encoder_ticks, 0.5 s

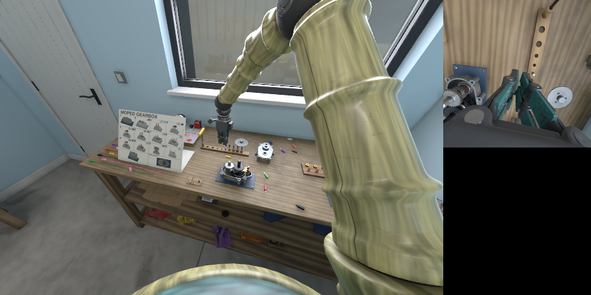R joints 136 -1 12 91 -10 -46 137, 821 -107 122, 2 1 -100, 86 -52 1, 6. Torso joints 617. Base. Camera 136 -11 618, 78 -10 -62, -13 -99 0
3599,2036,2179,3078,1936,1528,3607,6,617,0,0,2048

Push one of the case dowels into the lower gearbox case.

3696,2029,2140,3264,1987,1617,3723,0,617,0,0,2048
